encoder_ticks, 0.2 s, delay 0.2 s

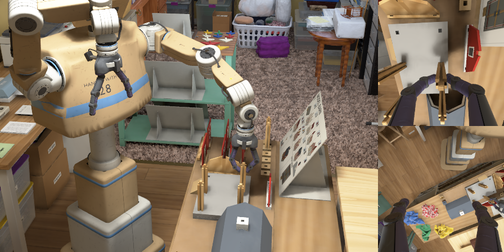R joints 158 18 -126 93 -84 61 57, 336 -235 535, 0 0 -100, 0 100 0, 126, tips 0 -74 146, 0 74 147. L joints 87 2 -117 34 -71 20 -24, 507 214 148, -1 0 -100, 87 49 -1, 13, tips 0 15 145, 0 -14 146. Torso joints 620. Base. Camera 1390 -1187 1181, -56 69 -46, 78 62 -1
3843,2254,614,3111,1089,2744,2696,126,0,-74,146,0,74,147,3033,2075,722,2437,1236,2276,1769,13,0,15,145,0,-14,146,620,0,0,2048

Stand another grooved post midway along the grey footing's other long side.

3843,2254,614,3111,1089,2744,2696,126,0,-74,146,0,74,147,3015,2062,710,2418,1252,2275,1771,0,0,-5,135,0,16,129,620,0,0,2048
